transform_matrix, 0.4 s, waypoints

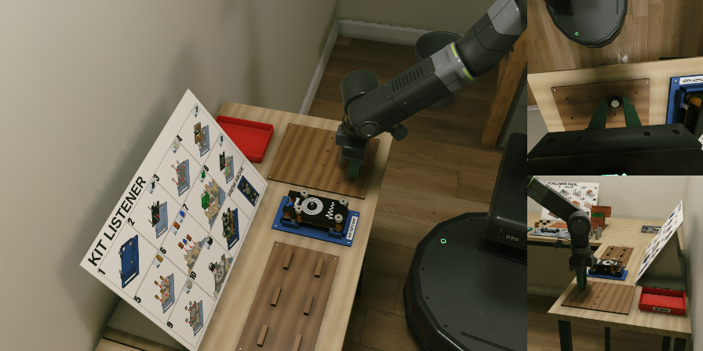R 196 -442 23, 0 0 -100, 99 10 0, 27. Camera 978 -239 995, -55 -31 -78, -41 91 -8
matrix: -0.101 0.995 0.001 0.196 0.995 0.101 0.002 -0.442 0.002 0.001 -1.000 0.023; gripper: 0.027

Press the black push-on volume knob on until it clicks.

matrix: -0.095 0.995 0.000 0.196 0.995 0.095 0.001 -0.442 0.001 0.000 -1.000 0.019; gripper: 0.000
